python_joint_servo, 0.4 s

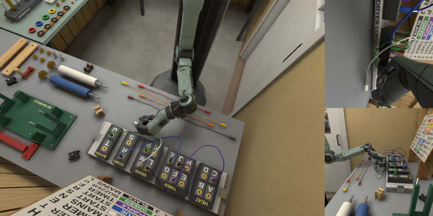R joints -28 7 100 -61 -78 -5, 601 32 50, 13 -85 -50, 99 15 0, 11, tips 19 35 149, 20 78 150, 8 52 89, -14 48 80. Torso joints 606. Base. Camera 789 249 852, -36 -19 -91, -50 86 2
arm.servo_j([-0.495, 0.115, 1.748, -1.058, -1.366, -0.084])
arm.gripper.move(0.011)
arm.move_thumb(0.019, 0.035, 0.149)
arm.move_index(0.020, 0.078, 0.150)
arm.move_middle(0.008, 0.052, 0.089)
arm.move_ring(-0.014, 0.048, 0.080)
torso.move(0.606)
base.move(0.000, 0.000, 0.000)

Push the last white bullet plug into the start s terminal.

arm.servo_j([-0.488, 0.110, 1.734, -1.062, -1.353, -0.075])
arm.gripper.move(0.012)
arm.move_index(0.020, 0.079, 0.150)
arm.move_middle(0.008, 0.053, 0.089)
